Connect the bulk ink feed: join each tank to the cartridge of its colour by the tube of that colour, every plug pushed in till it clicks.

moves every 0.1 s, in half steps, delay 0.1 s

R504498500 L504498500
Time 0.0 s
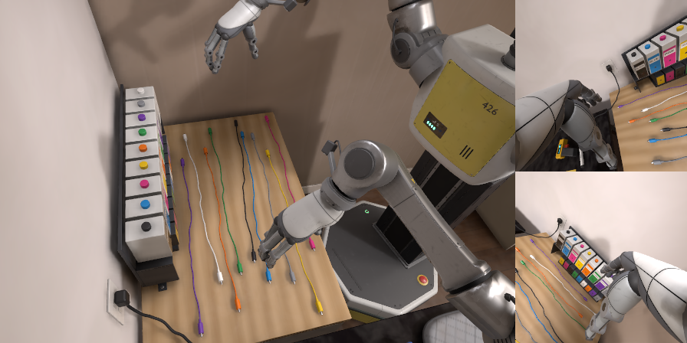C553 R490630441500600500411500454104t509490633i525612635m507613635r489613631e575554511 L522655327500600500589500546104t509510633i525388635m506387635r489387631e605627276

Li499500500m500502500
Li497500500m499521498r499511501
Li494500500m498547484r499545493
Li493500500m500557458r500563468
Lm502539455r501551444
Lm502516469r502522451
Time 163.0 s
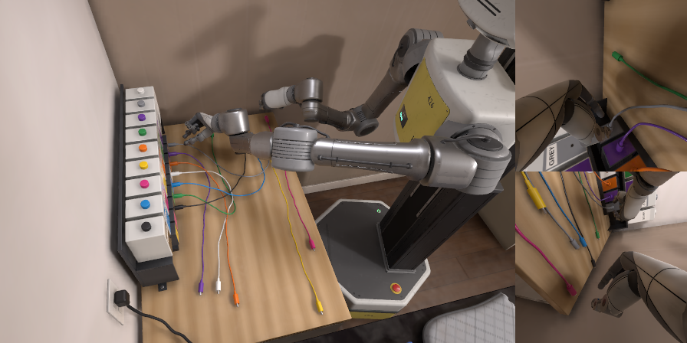C553 R520721503486574566402500480011t515531634i516570636m507547580r489544571e616732497 L447721455421555471526486404012t515469634i516429635m507453573r489456566e527643379

L573474415503470494500m500500502r500500503e492450444
L566480406501468494500m500500502
L560482404501466494500m500500503
L557482401501464492500e500468445
L557484399501464492500m500500502e501470448
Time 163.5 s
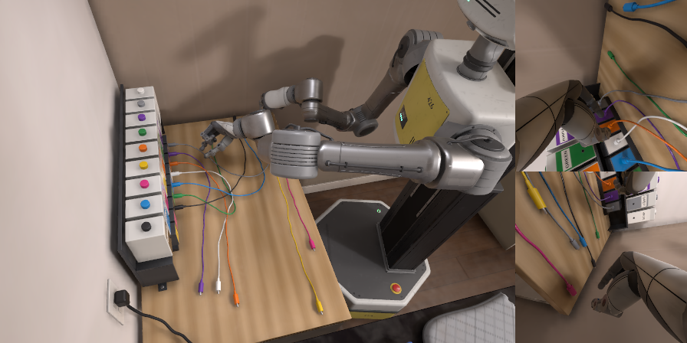C553 R520721503486574566402500480011t515531634i516570636m507547580r489544571e616732497 L464716437432558456545487412012t515470634i516429635m507453577r489457571e525631364

Re498498500 L555486399501464494500e503476450
L555490399501464494500e505484448
L555496399501466492500e508488447
L555498399501466492500e510490447
Re496500499 L555508401499468494500
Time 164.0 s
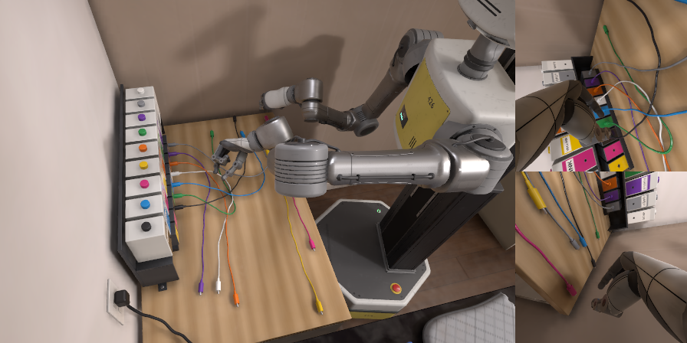C553 R520721503486574566402500480011t515531634i516570636m507547580r489544571e616732497 L480712409452564439570486430012t515470634i516429635m507453580r489457571e526625349

L552514404499472496500
L544518415501476496500
L538520431501482496500
L522514457498488498500
hold
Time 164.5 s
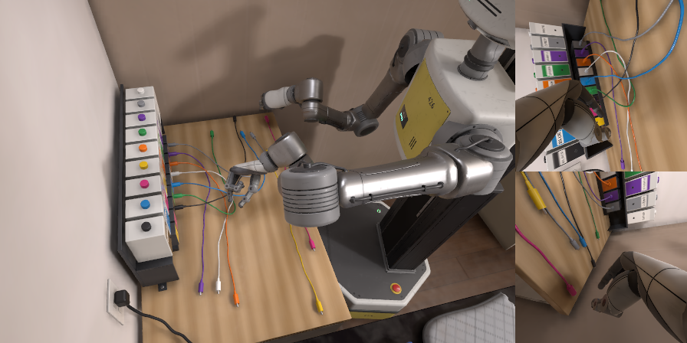C553 R520721503486574566402500480011t515531634i516570636m507547580r489544571e616732497 L493716387469566432583483446012t515470634i516429635m507453580r489457571e529626335

L502500498
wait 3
L502498500
hold
hold
R502494500 L502494500
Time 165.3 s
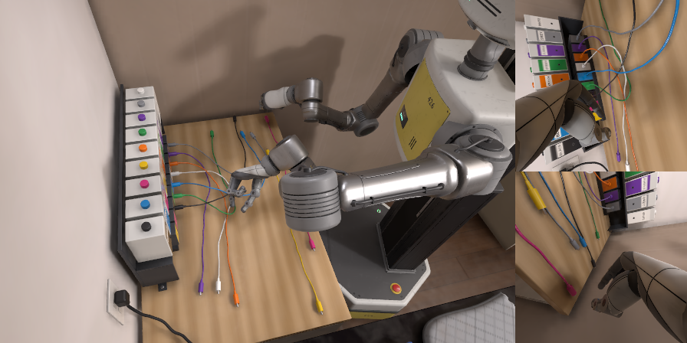C553 R520721503486574566402500480011t515531634i516570636m507547580r489544571e616732497 L494717385471565430584482449012t515470634i516429635m507453580r489457571e529627334

R502484500e496484499 L502484500e500482502
R502468498e496466499 L502468500e500466502
R502452498e494454499 L502452500e500454500
R502444500e490454499 L502444500e501452496
R502446500e490454499 L502446500e501452496
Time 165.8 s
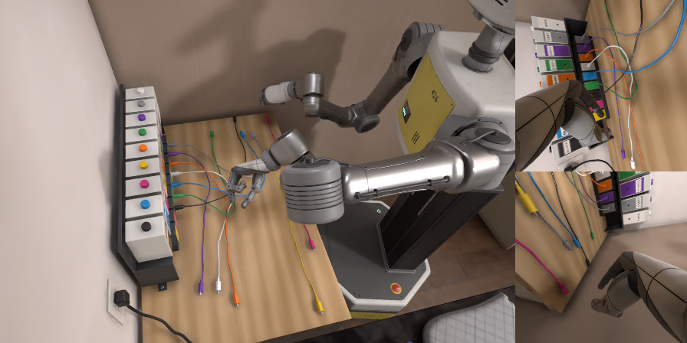C553 R520714503486574566402500480011t515531634i516570636m507547580r489544571e616727497 L494709385471565430584482448012t515470634i516429635m507453580r489457571e529621334

R502452500e494456499 L502454500e500456498
R502458500e498458500 L502458500e500460500
R502458500e496458499 L502458500e500458500
R502460498e496458499 L502458500e500460500
R500460498e496458499 L502458500e500460500
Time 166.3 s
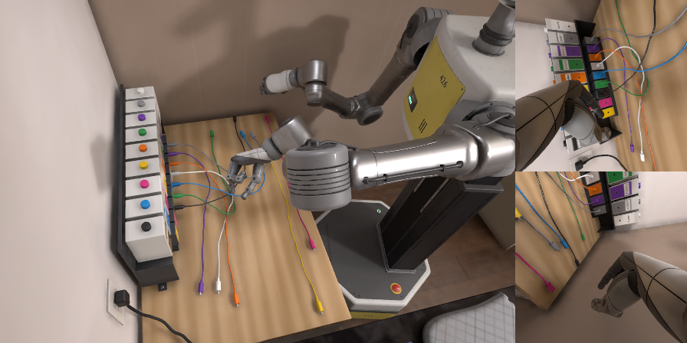C553 R520702503486574566402500480011t515531634i516570636m507547580r489544571e615716497 L494698385471566430584482448012t515470634i516429635m507453580r489457571e530609334

R500462500e500458500 L502462498e500462500
R502472500e506462501 L502474498e498470502
Re506478501
L502498500
hold
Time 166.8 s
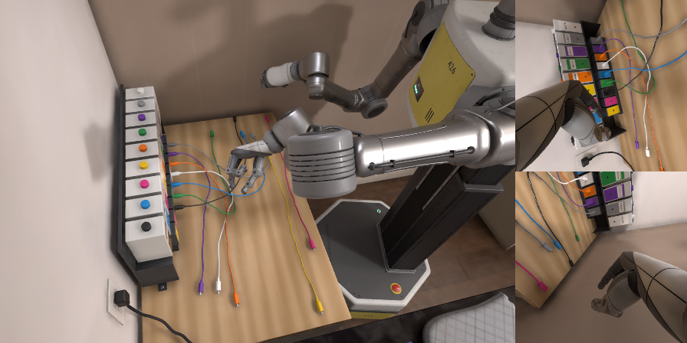C553 R520696503486574566402500480011t515531634i516570636m507547580r489544571e616707497 L494692385471565430584482449012t515470634i516429635m507453580r489457571e529601334

hold
hold
L521500479502494500500
R502498500 L541504455504486503500
L558508436503480505500
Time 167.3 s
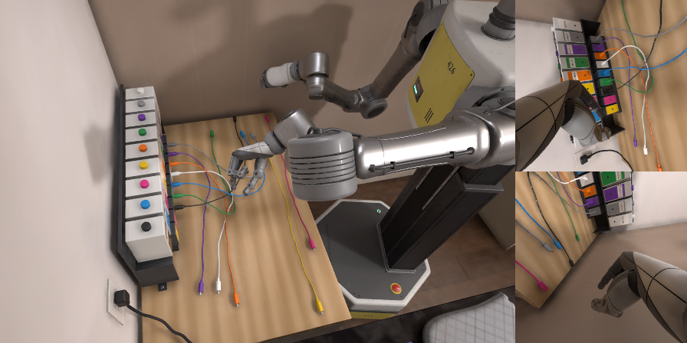C553 R520696503486574566402500480011t515531634i516570636m507547580r489544571e616707497 L496692383473566430585483451012t515470634i516429635m507453580r489457571e530602333

L565510426503474505500e516520458
L572512421503470505500e519522454
L572512419503468505500e522524449
L574512418503466505500e524524447
L572512417503464507500e523526451
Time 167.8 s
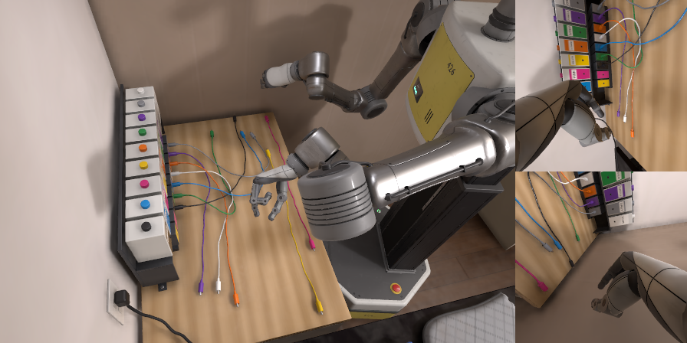C553 R520696503486574566402500480011t515531634i516570636m507547580r489544571e616707497 L513695363487568428595488471012t515470634i516429635m507453580r489457571e534607321

L572518417503462507500
L572520417503462507500
L572526419503462507500
L570532421503464507500e540536449
L567542425503464505500e539534455
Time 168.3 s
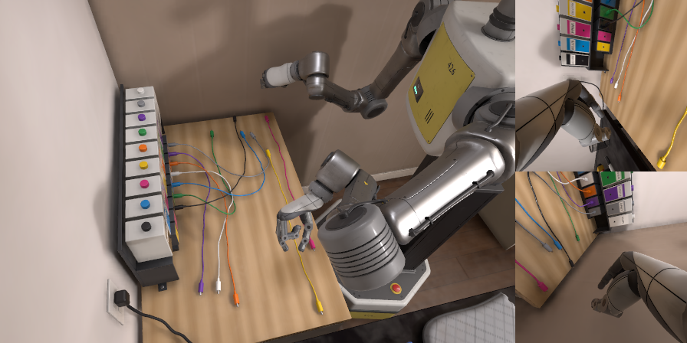C553 R520696503486574566402500480011t515531634i516570636m507547580r489544571e616707497 L532701343506571430600495503012t515470634i516429635m507453580r489457571e543615306

L563552428503466505500e541536455
L558562436503468505500e540544463
L551566441503472505500e537542469
L545562452501476504500
L536552461501482504500
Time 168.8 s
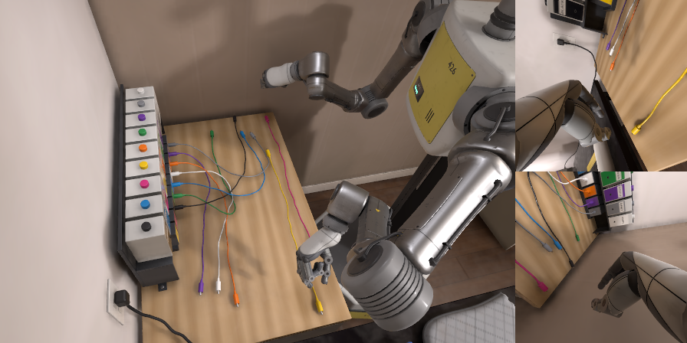C553 R520696502486574566402500480011t515531634i516570636m507547580r489544571e616707497 L547716326521574436595499530012t515470634i516429635m507453580r489457571e554625295

L523530477
hold
L502498502500500500500
hold
hold
